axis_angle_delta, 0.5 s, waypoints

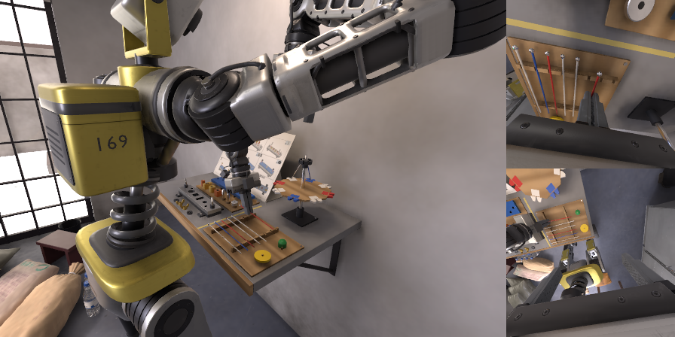R 258 -179 395, -17 3 -98, -16 -99 0, 110. L 345 10 49, -3 -34 -94, 98 -19 3, 2. Base. Camera -196 -496 454, 70 64 -32, 68 -73 3

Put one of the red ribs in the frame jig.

right position: 0.0 0.0 0.0
left position: 3.8 -0.4 6.9; rotation: 0.01 -0.46 -0.89 43.8; gripper: 0.0
base: 0.0 0.0 0.0
